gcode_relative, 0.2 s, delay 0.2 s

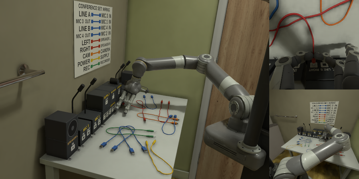R 686 237 32, 18 14 -97, -53 85 3, 0, tips 0 -15 158, 30 107 171, 0 9 159, -30 107 171. Camera -395 1060 574, 74 -60 -30, -61 -79 7

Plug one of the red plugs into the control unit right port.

G91 G1 X-0.2 Y0.2 Z0.4 A0.6 B-0.8 C0.2 S0.0
M100 (index) 0.0 -3.9 1.5
M100 (ring) 0.0 -1.0 0.9
